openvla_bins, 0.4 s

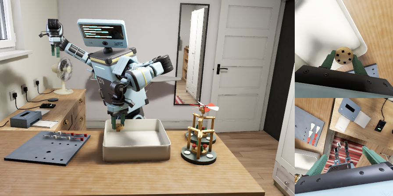R -647 -305 1685, -3 96 27, -58 -23 78, 110. L -157 149 1289, -3 96 26, -65 18 -74, 52. Base. Camera 666, 3 -96 -27

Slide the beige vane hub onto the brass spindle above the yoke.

128 128 128 128 128 128 255 212 115 130 127 124 127 97 128 128 128
